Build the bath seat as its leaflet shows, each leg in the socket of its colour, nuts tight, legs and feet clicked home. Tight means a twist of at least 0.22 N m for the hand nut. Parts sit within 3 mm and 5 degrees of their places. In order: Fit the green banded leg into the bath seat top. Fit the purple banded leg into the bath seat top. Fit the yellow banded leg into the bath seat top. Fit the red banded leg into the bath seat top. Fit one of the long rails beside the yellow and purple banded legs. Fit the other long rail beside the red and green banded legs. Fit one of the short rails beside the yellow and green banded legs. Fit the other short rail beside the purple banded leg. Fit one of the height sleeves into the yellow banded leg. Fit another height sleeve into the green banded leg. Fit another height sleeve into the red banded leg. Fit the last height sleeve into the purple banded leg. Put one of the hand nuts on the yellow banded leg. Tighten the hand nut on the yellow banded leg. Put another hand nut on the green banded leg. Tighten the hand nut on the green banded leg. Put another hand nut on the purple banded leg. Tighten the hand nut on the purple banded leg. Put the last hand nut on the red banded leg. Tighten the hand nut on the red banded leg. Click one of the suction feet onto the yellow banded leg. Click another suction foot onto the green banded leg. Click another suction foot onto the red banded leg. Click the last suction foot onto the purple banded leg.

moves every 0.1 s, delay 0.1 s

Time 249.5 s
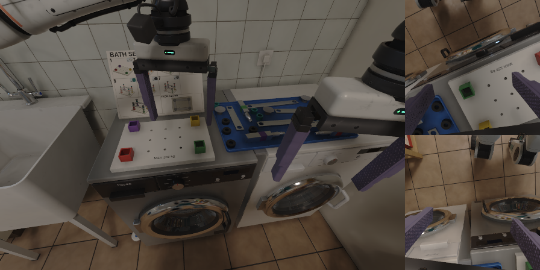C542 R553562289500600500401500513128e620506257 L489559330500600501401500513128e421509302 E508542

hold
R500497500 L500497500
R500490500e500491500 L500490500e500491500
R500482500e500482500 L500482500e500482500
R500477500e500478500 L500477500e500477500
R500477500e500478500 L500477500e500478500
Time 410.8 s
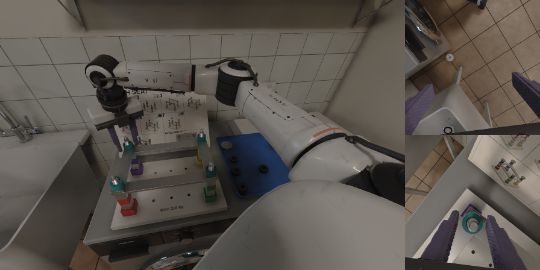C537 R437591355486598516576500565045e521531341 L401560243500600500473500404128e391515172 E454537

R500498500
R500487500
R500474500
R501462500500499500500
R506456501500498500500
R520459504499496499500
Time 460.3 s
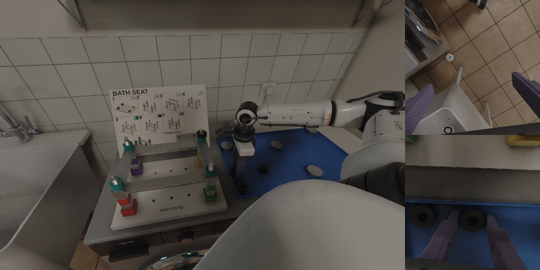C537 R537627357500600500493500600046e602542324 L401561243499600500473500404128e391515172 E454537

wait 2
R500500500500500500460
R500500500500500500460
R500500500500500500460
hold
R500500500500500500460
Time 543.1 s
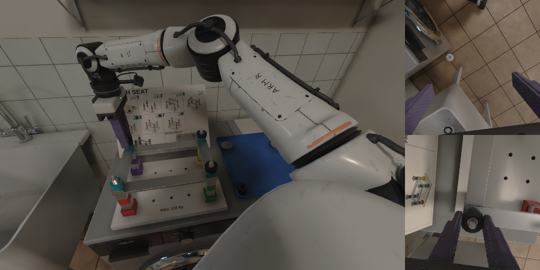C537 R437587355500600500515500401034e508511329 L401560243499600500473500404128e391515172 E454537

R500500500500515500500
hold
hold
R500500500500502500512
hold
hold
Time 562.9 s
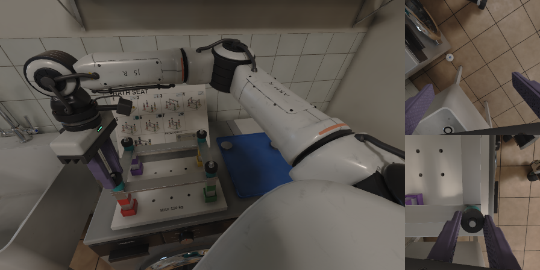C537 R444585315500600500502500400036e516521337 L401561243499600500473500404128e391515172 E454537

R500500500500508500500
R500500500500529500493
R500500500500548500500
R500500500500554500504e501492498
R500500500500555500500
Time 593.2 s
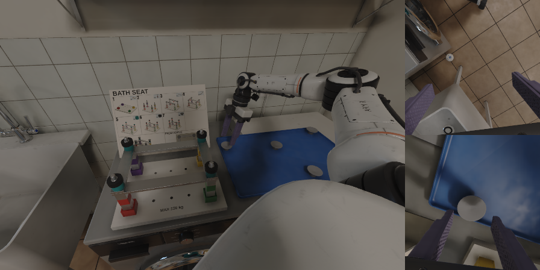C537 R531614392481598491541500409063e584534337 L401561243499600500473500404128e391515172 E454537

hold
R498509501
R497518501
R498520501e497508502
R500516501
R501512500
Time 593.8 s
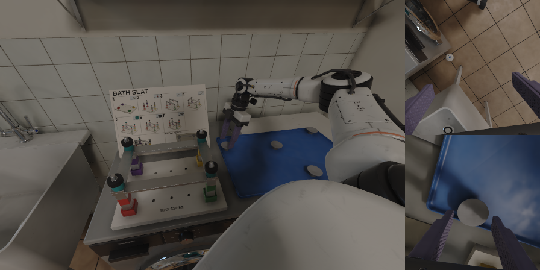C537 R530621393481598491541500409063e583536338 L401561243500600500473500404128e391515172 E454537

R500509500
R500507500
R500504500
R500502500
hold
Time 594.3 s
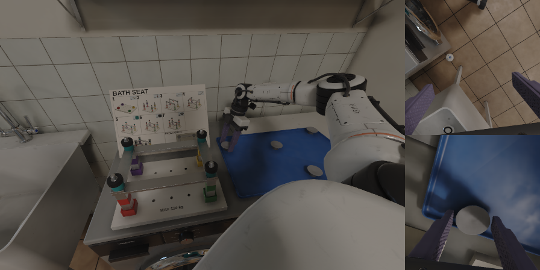C537 R530625393481598491541500409063e582537338 L401561243499600500473500404128e391515172 E454537

hold
R500500500500500500460
R500500500500500500460
R500500500500500500460
hold
R500500500500500500490
R500500500500500500490
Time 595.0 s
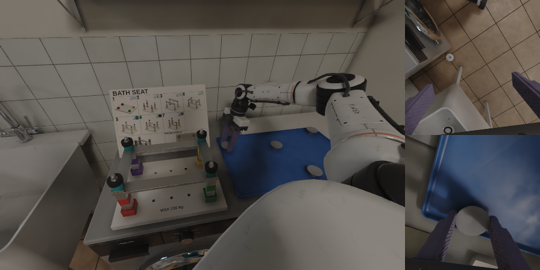C537 R530625393481598492541500409053e582537338 L401561243499600500473500404128e391515172 E454537

R500498500500500500490
R500488500
R499477499
R495466496
R491460492
R488457488
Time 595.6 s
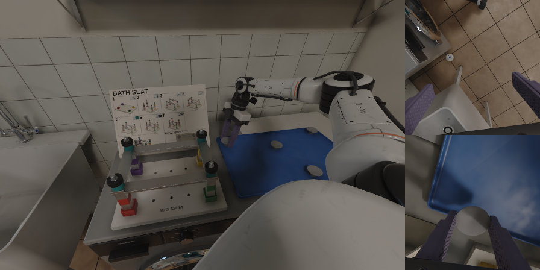C537 R529613392481598492540500409053e585535336 L401561243500600500473500404128e391515172 E454537

R485456486
R482457484
R480459482499499500500
R478462480e495487501
R476464479
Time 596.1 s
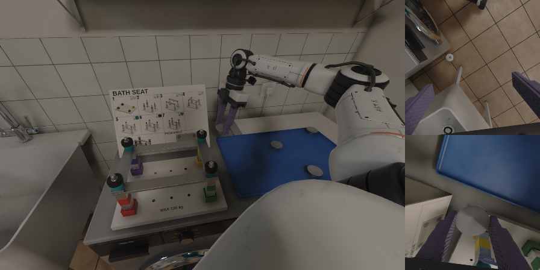C537 R519590383481598492541500409053e585530336 L401561243500600500473500404128e391515172 E454537

R474466477500499500500
R473469476
R474475477
R477482479
R481490483
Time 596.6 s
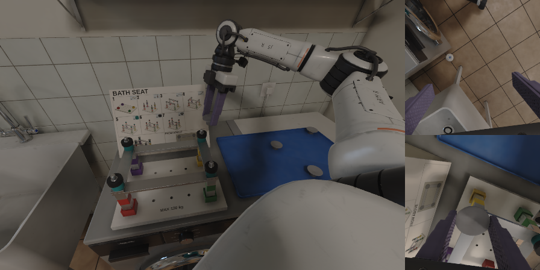C537 R506574371481598492542501409053e580524338 L401561243499600500473500404128e391515172 E454537

R485496487
R492500492
R497500497
hold
R500500501
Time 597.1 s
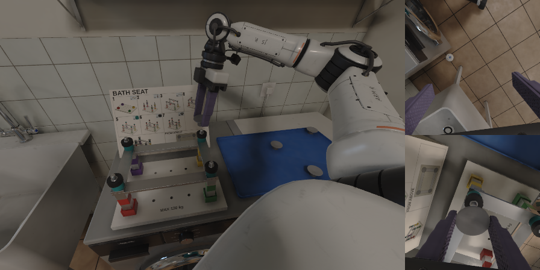C537 R500572366481598492542500409053e578523338 L401560243499600500473500404128e391515172 E454537

hold
hold
R501506500500500499500
R501511500501500498500
R500512501
R500511500
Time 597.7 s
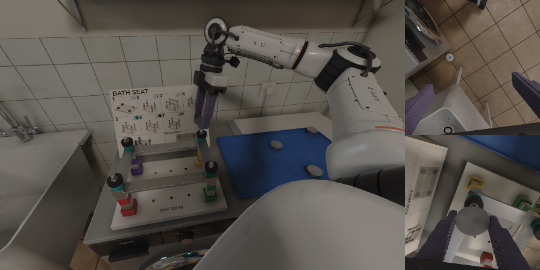C537 R500575366483598493542500409053e578524338 L401561243500600500473500404128e391515172 E454537

R501510500
R500510500
R500511500
R500515501
R500513501500500499500
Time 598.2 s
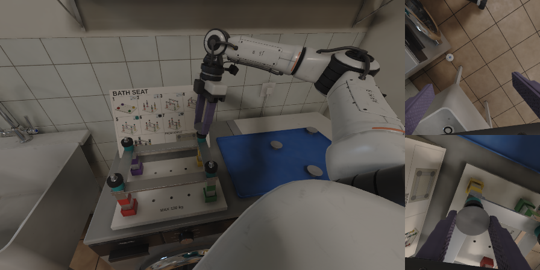C537 R500580366482598493542501409053e579526339 L401561243499600500473500404128e391515172 E454537

R501516501
R500517501
hold
hold
R500509501499500499500
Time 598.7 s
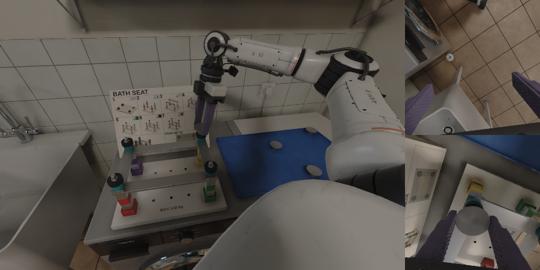C537 R500581367483598494542501409053e579526339 L401561243499600500473500404128e390515173 E454537

R500502500500500500500
R499499500e501496499
R499496500
hold
hold
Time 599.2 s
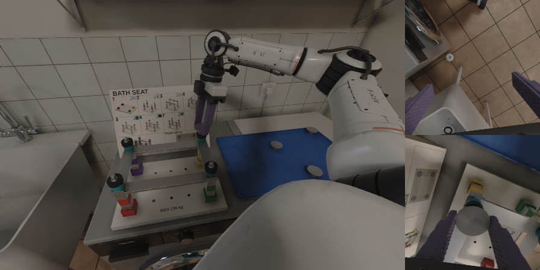C537 R501581366483598494542501409053e579525338 L401561243499600500473500404128e391515172 E454537

R499496500500500500512
hold
hold
hold
R501494500
R501482500
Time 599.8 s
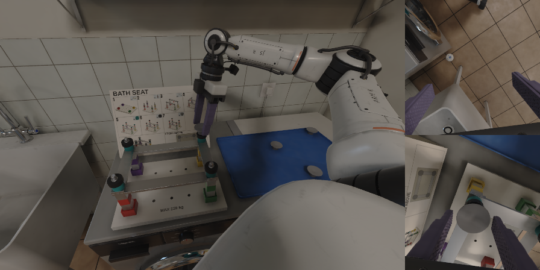C537 R500579366483598494542502409065e579525338 L401561243499600500473500404128e391515172 E454537

R510477503500501500500
R528483508500502500500
R543493514500503500500
R550502516499504500500
R550508516499505500500
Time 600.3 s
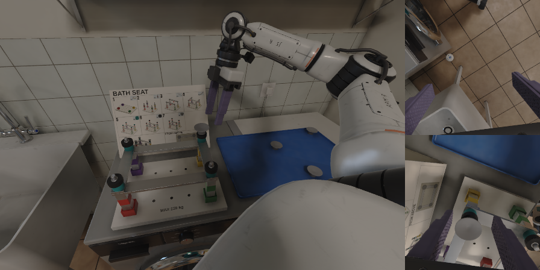C537 R517572371482598494537501407065e588528334 L401561243500600500473500404128e391515172 E454537

R549512515500505500500
R550515515500505499500
R550517515500506499500
R548519515500506500500
R547520515500506500500
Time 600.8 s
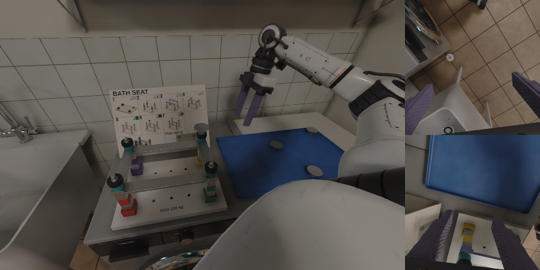C537 R544580379480598496527501404065e600539326 L401561243500600500473500404128e391515172 E454537

R547522515500507500500e512515487
R546524515500507499500e509515490
R545526515500506499500
R544527514500506500500
R543529513500506500500
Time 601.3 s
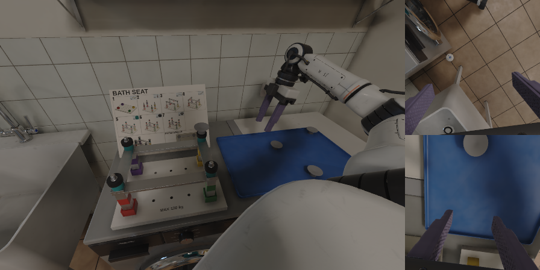C537 R569593387479598497516500401065e606545320 L401560243500600500473500404128e391515172 E454537

R541531513500505500500
R537533512500505499500
R531532511501504499500
R524527508501503499500
R517522506e497503503
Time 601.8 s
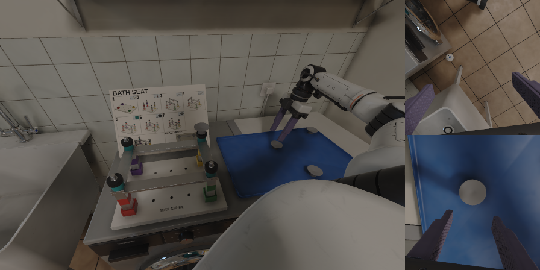C537 R589611393479598498507499400065e606545319 L401560243499600500473500404128e391515172 E454537

R509515504e498503501
R503506502
hold
R500500500
hold
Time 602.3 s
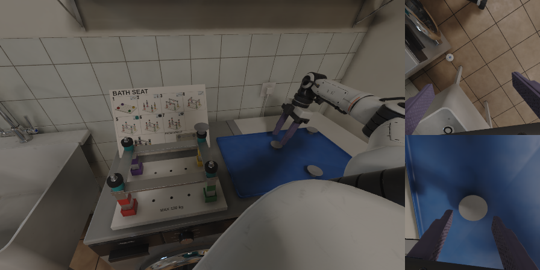C537 R590614394480598499507500400065e605546320 L401561243500600500473500404128e391515172 E454537

R500505500500501500497
R500514500
R500519500
R499517501
R499514501
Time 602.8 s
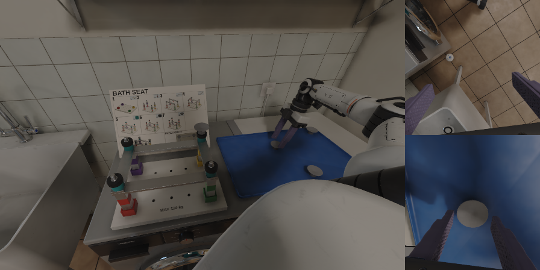C537 R590621394480598498507500400062e605546321 L401560243499600500473500404128e391515172 E454537

R500511501e498496503
R501508500e499494503
R500505500
R500503500
hold
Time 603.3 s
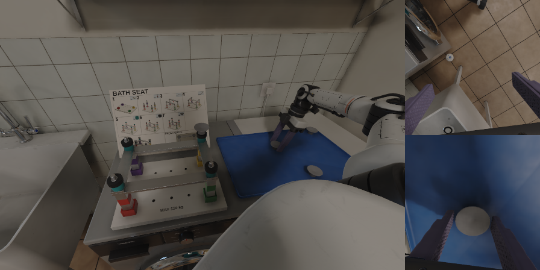C537 R590625394480598499507500400062e604544322 L401561243499600500473500404128e391515172 E454537

hold
R500500500
hold
R500500500500500500460
R500500500500500501460
R500500500500500500460
R500500500500500500500
R500500500500500500460
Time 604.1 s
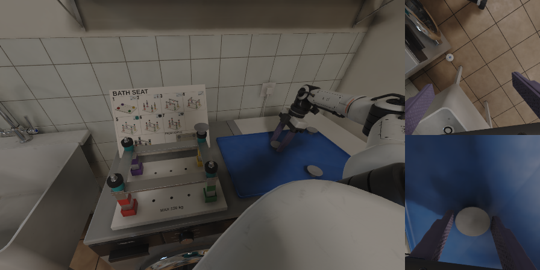C537 R590625394479598499507500400053e604544321 L401561243499600500473500404128e391515172 E454537

R500500500500500500490
R499493500500500500490
R499481499500499500490
R492471494500498500500
R483465486499495500500
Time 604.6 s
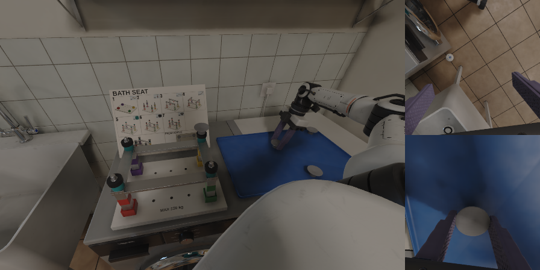C537 R589619394479598499508500400053e606545319 L401561243499600500473500404128e391515172 E454537

R475463479499492500500
R471464475499491500500
R468467473499490500500
R465470471499488501500e503505495
R463473470499487501500e501504498
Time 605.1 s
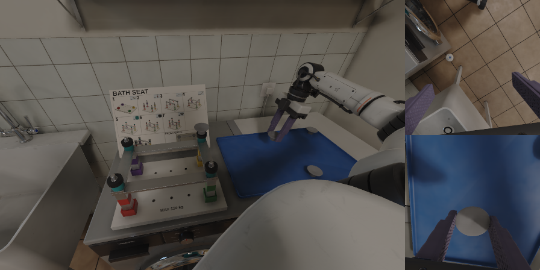C537 R575600382481598496523501403053e610547314 L401561243500600500473500404128e391515172 E454537

R463475470499487501500e499502501
R462476469499486500500
R461477468499485501500
R461479467498485501500
R461481467498485501500
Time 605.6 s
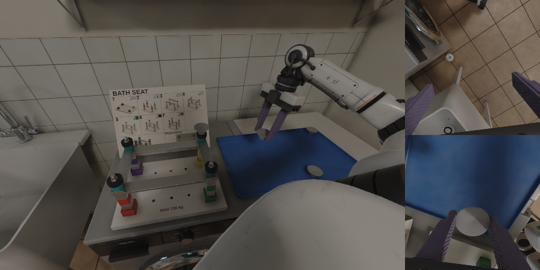C537 R555587365482598492547501412053e609546315 L401561243499600500473500404128e391515172 E454537

R460482467499485500500
R459483467499486500500
R459484467498487501500
R459485466498487501500
R459486466499487501500
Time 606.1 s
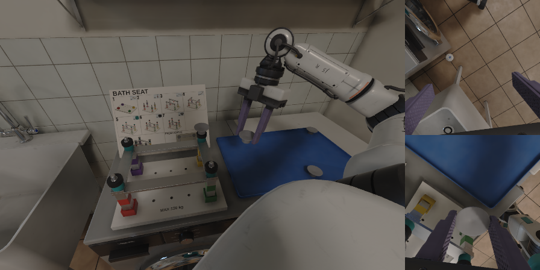C537 R534577348485598487568500426053e603540323 L401561243499600500473500404128e391515172 E454537

R459488466499488500500
R461491468499490500500
R465494471499492501500e477482515
R470497476498494501500
R477499482499496501500
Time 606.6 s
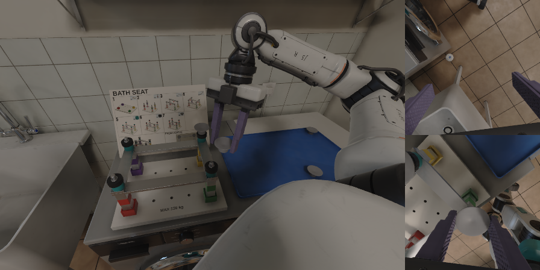C537 R513572331488598485580500441053e590531333 L401561243499600500473500404128e391515172 E454537

R485501488
R494501494
hold
hold
hold
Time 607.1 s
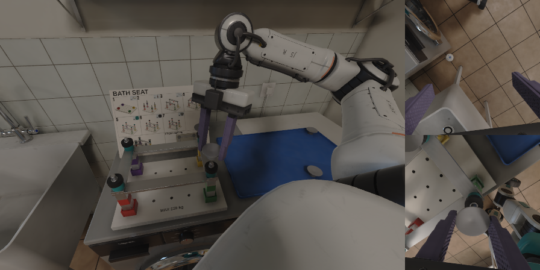C537 R508573327488598484582500443053e588529334 L401561243499600500473500404128e391515172 E454537

R499505500499500500500
R499511500
R500512500499500500500
R500511500
R500510500
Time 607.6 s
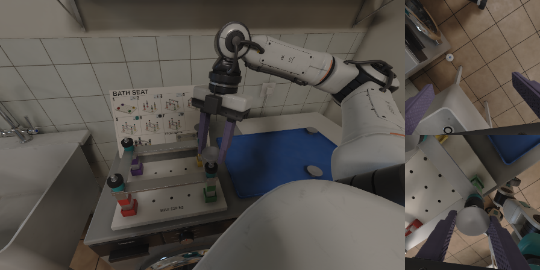C537 R508577327488598482582500443053e588531334 L401561243500600500473500404128e391515172 E454537

R500510500
R500512500
R500518500
R500523500500500499500
R500520500
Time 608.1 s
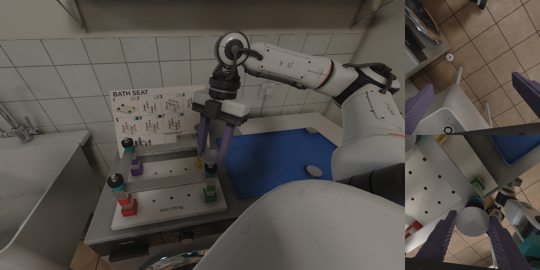C537 R508582327488598482582500442053e589532334 L401561243499600500473500404128e391515172 E454537

R500514501501500499500
R500514501
hold
hold
R500507502500500500500
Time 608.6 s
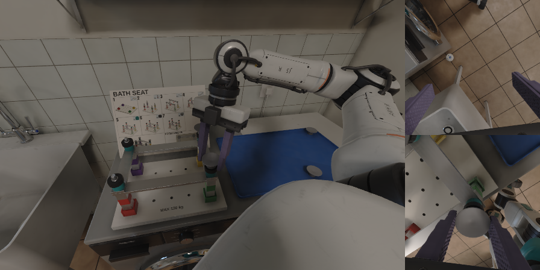C537 R508582327488598483582500442053e589532335 L401561243499600500473500404128e390515173 E454537

R499502502
R499499502
R499497502
R499496502
hold
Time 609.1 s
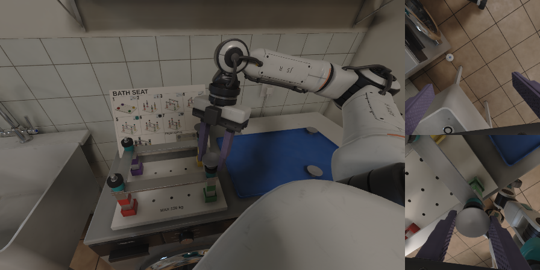C537 R508582326488598483582500443052e589532334 L401561243499600500473500404128e391515172 E454537

hold
R499496501500501500512
hold
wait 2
R500498500
R500488500
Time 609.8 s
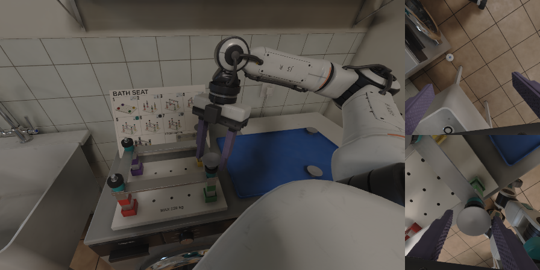C537 R508581327488598483581500442064e589532334 L401561243499600500473500404128e391515172 E454537

R503477501
R519478505
R538487509
R549497512
R552504513
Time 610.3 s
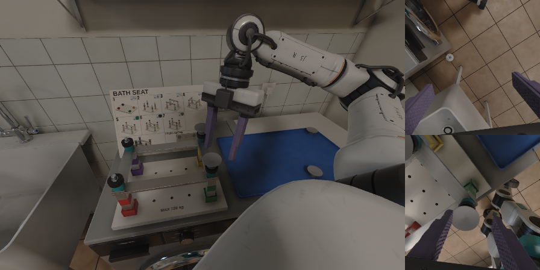C537 R519572330487598483581501442064e598536328 L401561243500600500473500404128e391515172 E454537

R552508513e528528471
R552511513
R549513513e523518470
R547513512e523505468
R548514512e523498465
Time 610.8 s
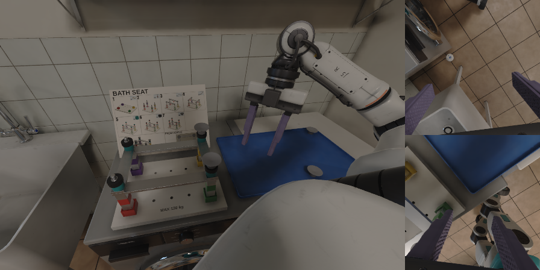C537 R546577337487598483581501442064e612547311 L401561243500600500473500404128e391515172 E454537

R549516513e520494466
R550518513e519488464
R550519513e515482468
R549520513e512478471
R548522513e507474477
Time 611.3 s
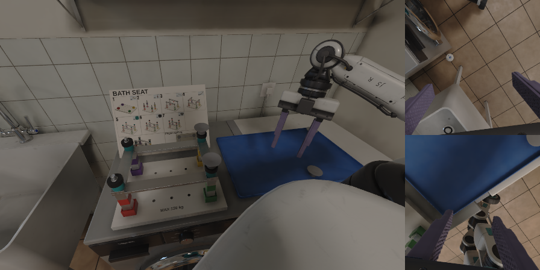C537 R573586343487598483581500442064e621539293 L401561243500600500473500404128e391515172 E454537

R548524513e505476481
R547525512e502488490
R545527512e501498496
R544530512e500502500
R539530511501501499500e500505501
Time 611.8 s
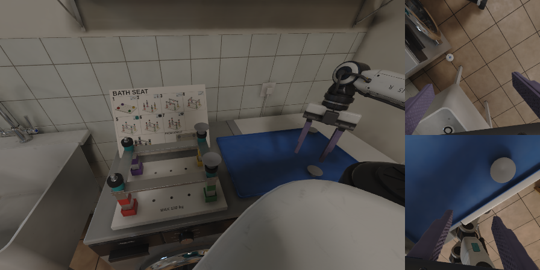C537 R599600350487598482581500442064e623533288 L401561243500600500473500404128e391515172 E454537

R533529508
R525526507
R517522505
R509513503
hold
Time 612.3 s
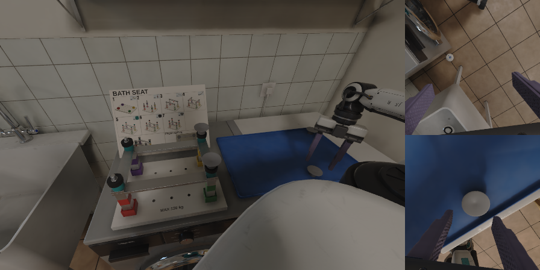C537 R613614353488598483581500441064e622536291 L401561243500600500473500404128e391515172 E454537

R500501500
R500500500500500500500
hold
R500500500500500500497
R499506500
